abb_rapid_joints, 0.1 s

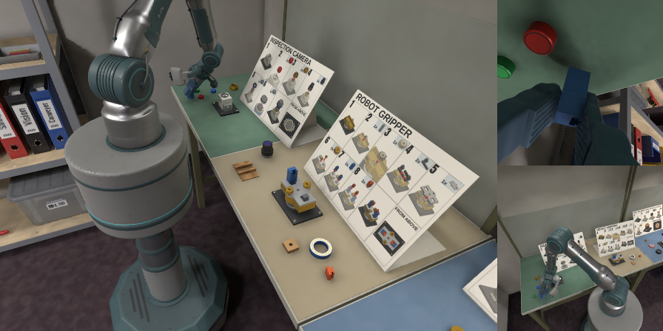R joints -40 46 117 -106 -40 28, 308 431 45, -34 51 -79, -83 -56 0, 19. Torso joints 255. Base. Camera -11 -878 706, 33 70 -63, 91 -43 0
MoveAbsJ [-40.0,45.6,116.7,-105.7,-39.5,27.6], vmax, fine, tool0;
g_MoveTo 19.0;
Set_torso [255.0];
Set_base [0.0,0.0,0.0];

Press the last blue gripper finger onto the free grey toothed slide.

MoveAbsJ [-39.9,42.4,118.8,-104.9,-39.0,26.9], vmax, fine, tool0;
g_MoveTo 9.1;
